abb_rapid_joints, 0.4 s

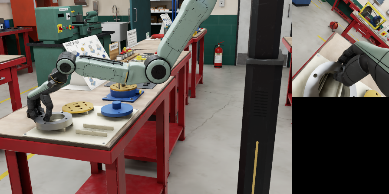R joints -27 26 77 -16 -69 26, 700 277 35, 2 0 -100, 100 5 2, 22, tips 20 35 148, 29 76 150, 5 76 150, -16 70 146. Torso joints 709. Base. Camera -105 1245 490, 33 -89 -30, -94 -34 -2
MoveAbsJ [-27.0,26.1,77.4,-15.9,-68.8,25.5], vmax, fine, tool0;
g_MoveTo 22.0;
Set_thumb [20.4,35.0,148.4];
Set_index [28.9,75.8,150.3];
Set_middle [5.2,76.4,149.8];
Set_ring [-16.1,69.9,145.5];
Set_torso [709.2];
Set_base [0.0,0.0,0.0];

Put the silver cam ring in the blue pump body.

MoveAbsJ [-28.7,21.1,85.1,-20.8,-63.9,28.0], vmax, fine, tool0;
g_MoveTo 7.2;
Set_thumb [24.0,74.0,131.6];
Set_index [26.4,50.6,140.2];
Set_middle [5.7,63.6,144.6];
Set_ring [-15.9,64.2,142.8];
